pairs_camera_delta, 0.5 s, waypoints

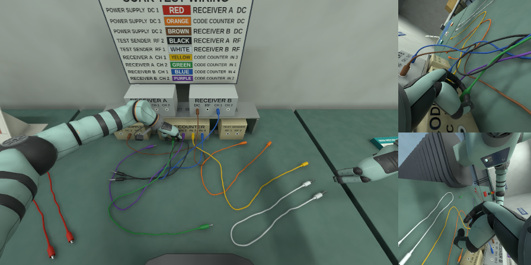R 351 108 379, -11 41 91, -94 24 -23, 9, tips 15 24 90, 15 54 92, 6 37 62. L -111 37 669, 0 56 83, -100 -2 2, 1, tips 15 -29 90, 16 -48 92, 6 -38 52. Base. Head 0 39. Camera 552, 0 -68 -74

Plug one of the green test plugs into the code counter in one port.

R: position x=+0 y=+0 z=+0 thumb thumb_x=+0 thumb_y=+0 thumb_z=+0 index index_x=+0 index_y=+1 index_z=+0 middle middle_x=+0 middle_y=+0 middle_z=+0 | L: position x=+0 y=-7 z=+6 rotation rx=+1.1 ry=-0.9 rz=-0.8 grip=-1 thumb thumb_x=+3 thumb_y=-20 thumb_z=-13 index index_x=+4 index_y=+19 index_z=-14 middle middle_x=+0 middle_y=+0 middle_z=+1 | base forward=+0 left=+0 turn_left=+0.0
